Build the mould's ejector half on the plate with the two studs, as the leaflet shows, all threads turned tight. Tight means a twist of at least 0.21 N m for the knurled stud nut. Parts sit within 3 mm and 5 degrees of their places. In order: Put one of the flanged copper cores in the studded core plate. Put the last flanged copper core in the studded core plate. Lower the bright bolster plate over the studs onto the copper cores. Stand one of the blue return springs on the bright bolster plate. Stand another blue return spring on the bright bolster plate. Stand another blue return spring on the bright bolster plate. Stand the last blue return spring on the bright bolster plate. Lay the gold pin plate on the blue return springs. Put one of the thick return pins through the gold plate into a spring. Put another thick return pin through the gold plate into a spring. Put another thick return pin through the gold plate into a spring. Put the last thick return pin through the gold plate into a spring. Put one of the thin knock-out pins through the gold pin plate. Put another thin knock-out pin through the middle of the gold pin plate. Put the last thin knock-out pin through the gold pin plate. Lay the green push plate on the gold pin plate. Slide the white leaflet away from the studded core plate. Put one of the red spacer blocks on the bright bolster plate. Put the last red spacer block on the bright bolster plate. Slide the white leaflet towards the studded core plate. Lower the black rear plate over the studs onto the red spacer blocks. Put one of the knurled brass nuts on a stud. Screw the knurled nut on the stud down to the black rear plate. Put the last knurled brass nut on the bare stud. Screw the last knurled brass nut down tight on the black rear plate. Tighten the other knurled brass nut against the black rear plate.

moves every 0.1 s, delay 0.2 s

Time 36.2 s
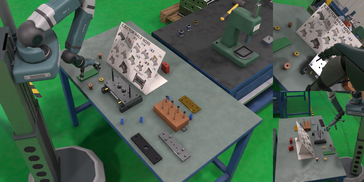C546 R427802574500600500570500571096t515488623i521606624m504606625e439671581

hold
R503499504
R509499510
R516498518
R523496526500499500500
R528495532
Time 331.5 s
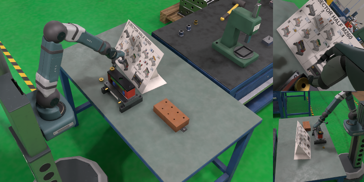C546 R468808598500600500568500573024t516524623i515582626m507544574e407696526

R485501501499497500500t502486500
R488500507500497500500t505490500
R491500511500497500500t508495501
R496500513500498500500t510500501
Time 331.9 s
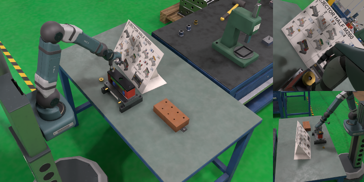C546 R463808596500600500566500575038t504510623i515582626m507544574e404695525

R501500513t511504501
R507500511t509509501
R512500508t506511501
R514500503500502500500t502513501
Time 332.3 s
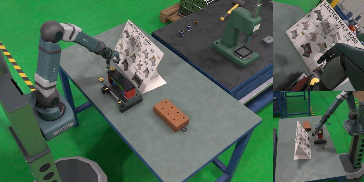C546 R461808601500600500564500577048t514500624i515582626m507544574e405695527

R514500498500503500500t496514500
R512500493500503500500t492512500
R509500488500502499500t490508500
R504501485500502499500t488501500
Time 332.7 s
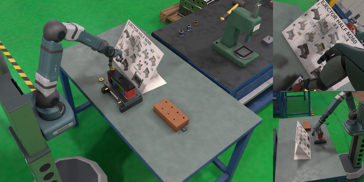C546 R466808602500600500566500575038t528510624i515582626m507544574e407696528

R498501486t489496500
R496501491t489491500
Rt493488500
Rt497486500
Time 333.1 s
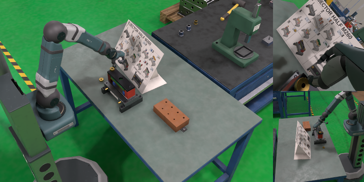C546 R468808598500600501568499573024t517524623i515582626m507544574e407696526

Rt500487501
Rt502489501
Rt504491501
Rt505494500
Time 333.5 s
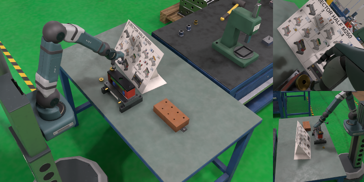C546 R468808597500600500568500573035t509513623i515582626m507544574e407695526

Rt507496500
Rt507498500
Rt508500501
Rt509501501
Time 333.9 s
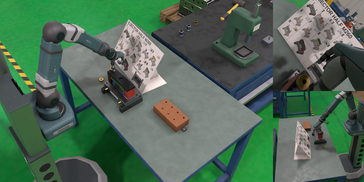C546 R468808597500600500568500573041t509507624i515582626m507544574e407695526

Rt510502501
R496501497
R492501495t510503501
R488501496500499500500t511503501
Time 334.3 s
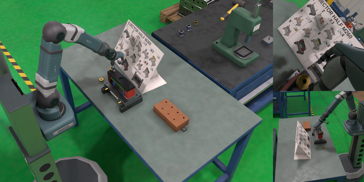C546 R468808597500600500568500574041t510507624i515582626m507544574e406695526

R486500500500498500500t511504501
R487500505500498500500t510506500
R490500510500497500500t507508500
R496500514
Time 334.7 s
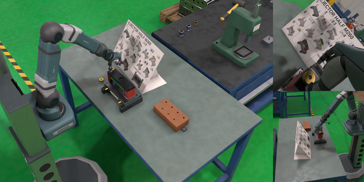C546 R463808596500600500566500575042t514506625i515582626m507544574e404695524

R500500516500498500500t500507500
R498499511500498500500
R492497505500498500500t496503499
R490491500t495498500
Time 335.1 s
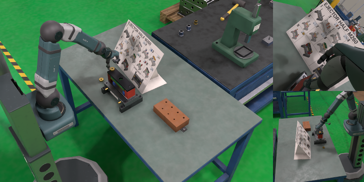C546 R461808601500600500563500578036t522512625i515582626m507544574e405695527

R493483500t496496500
R494481502500499500500
R491485505500497500500t499502500i501498500
R486500507500496500500t499505500i500495500
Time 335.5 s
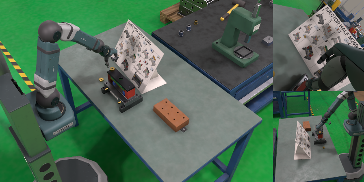C546 R458805602500600500562500579035t516513624i515582626m507544574e402694524

R482516509500495500500i500495500
R476531511500494500500t500504500i500495500
R472539513500493500500t500505499i500495499
R470544512500493500500t500500499i500498500
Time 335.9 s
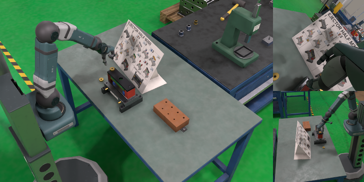C546 R453804604500600500557500582030t515516624i515578626m507544574e401694524

R472546511500493500500t499500500
R478548508500495500500t500499500i500501500
R484548506501497500500t500500501
R490542503501498500500
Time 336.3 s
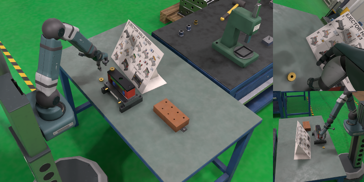C546 R442821609500600500549500587026t515518624i515575625m507544574e405698536

R495532501
R498518500
hold
hold
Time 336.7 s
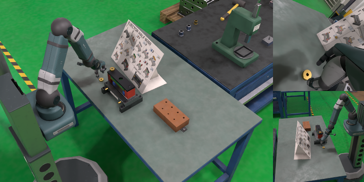C546 R437839610500600500546500589026t515518625i515575625m507544574e410706549

hold
R500507500
R500514500
R500518500
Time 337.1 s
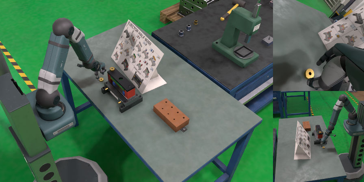C546 R437840610500600500546500589026t515518625i515575625m507544574e410708550

R500517500
R500511500
hold
hold
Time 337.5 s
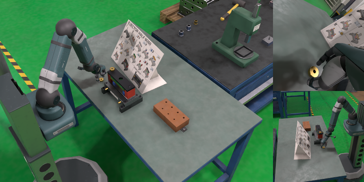C546 R437847610500600500546500589026t515518625i515575625m507544574e413712555

R500500499t500507499i500495500
Rt500513499i500489500
Rt500512500i500489500
Rt500501500i500498500
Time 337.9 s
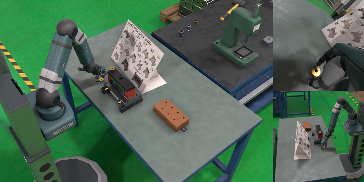C546 R437848610500600500546499589021t515522624i515572625m507544574e413713556

Rt501503499i501496499m500500499
Rt501508497i502492497m500500497
R500499500i501491498
R500492500t500509498i501491498m500500497
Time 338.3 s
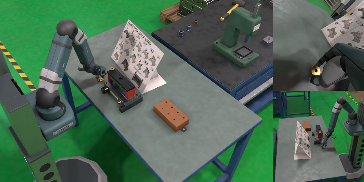C546 R437848610500600500546500589013t515527624i515567625m507544573e413713556

R500482500m500500497
R500468500m500500497
R501456500t501509498m500500497
R503449498500501500500
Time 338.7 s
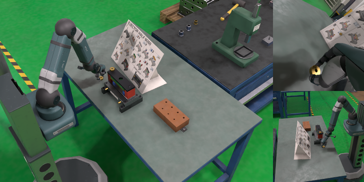C546 R437843610500600500546500589012t515528624i515566625m507544569e412710554

R506446496499502500500m500500497
R511446493499503500500
R517448490500505500500m500500497
R523453485500507500500
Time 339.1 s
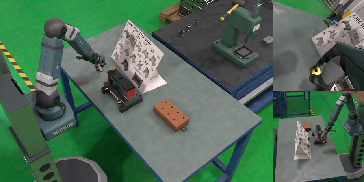C546 R439822609500600500547500588012t515528624i515566625m507544566e405699539

R529458480500509500500
R534465475500510500500
R538472470499512500500
R541481465499513500500
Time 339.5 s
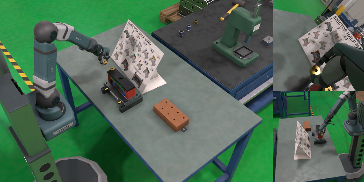C546 R449803603500600501556499583012t515528624i515566625m507544563e399693523

R542488461500513500500
R540493458500514499500
R539496456500514500500
R537498453499514500500
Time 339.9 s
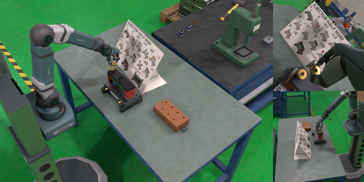C546 R464796589500600501571500571012t515528624i515566625m507544563e396692515

R535498452499514500500
R530498452500513499500
R526500455500512499500
R520508463499510500500
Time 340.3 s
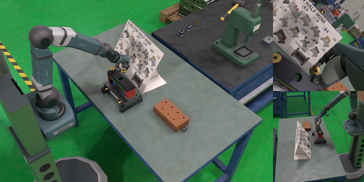C546 R478794571500600500583500555012t515528624i515566625m507544563e396691512

R514517473499507500500
R508523485
R504521493
R501514497500501500500
